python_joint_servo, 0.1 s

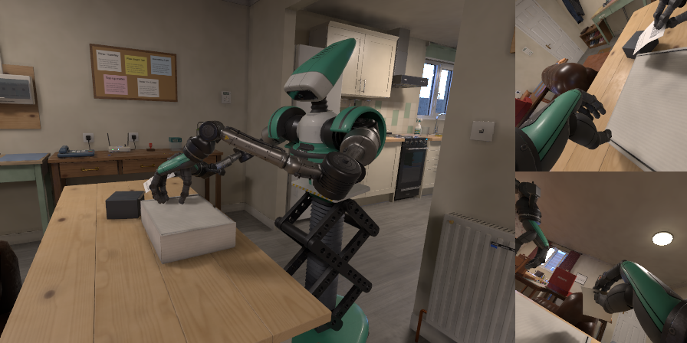R joints 36 59 -48 109 -93 -26 154, 600 -151 980, 81 48 -34, 33 11 94, 0, tips 15 41 123, 24 51 125, 6 53 124, -10 43 56, -22 42 51. L joints 76 34 -53 82 65 -70 1, 645 113 965, 5 -3 -100, -80 60 -6, 31, tips 15 -24 125, 21 -70 125, 4 -70 126, -13 -70 122, -28 -73 109. Torso joints 220. Base. Camera 807 875 1205, -47 -86 -21, -88 48 3
right.servo_j([0.637, 1.023, -0.844, 1.899, -1.618, -0.446, 2.693])
right.gripper.move(0.000)
right.move_thumb(0.015, 0.041, 0.123)
right.move_index(0.024, 0.051, 0.125)
right.move_middle(0.006, 0.053, 0.124)
right.move_ring(-0.010, 0.043, 0.056)
right.move_little(-0.022, 0.042, 0.051)
left.servo_j([1.327, 0.585, -0.917, 1.426, 1.142, -1.217, 0.018])
left.gripper.move(0.031)
left.move_thumb(0.015, -0.024, 0.125)
left.move_index(0.021, -0.070, 0.125)
left.move_middle(0.004, -0.070, 0.126)
left.move_ring(-0.013, -0.070, 0.122)
left.move_little(-0.028, -0.073, 0.109)
torso.move(0.220)
base.move(0.000, 0.000, 0.000)

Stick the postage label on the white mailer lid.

right.servo_j([0.623, 0.985, -0.835, 1.924, -1.552, -0.439, 2.615])
right.move_thumb(0.015, 0.051, 0.119)
right.move_index(0.022, 0.045, 0.122)
right.move_middle(0.006, 0.048, 0.122)
right.move_ring(-0.011, 0.043, 0.056)
right.move_little(-0.021, 0.041, 0.052)
left.servo_j([1.342, 0.552, -0.903, 1.345, 1.232, -1.230, -0.153])
left.gripper.move(0.030)
left.move_index(0.021, -0.070, 0.126)
left.move_little(-0.028, -0.072, 0.110)
